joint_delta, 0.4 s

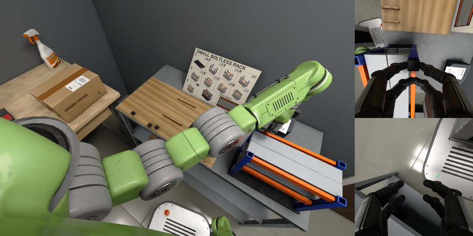R joints -20 -8 -12 51 150 44 96, 157 -221 516, -1 -20 -98, -31 93 -19, 40, tips 18 -28 147, 18 28 147, -18 28 147, -18 -28 147. L joints -41 53 33 19 133 131 -18, 538 -212 1091, 0 -2 -100, 98 -21 0, 18, tips 18 16 146, 18 -19 146, -18 -5 145, -18 5 145. Torso joints 792. Base. Head 20 55. Camera 100 22 1628, 54 20 -82, 34 -94 0

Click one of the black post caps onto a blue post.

R500500500500500500500501t500500501i500500500m500500500r500500500 L501494487511512485509485t500474486i500540477m500535476r500465476 B500500500
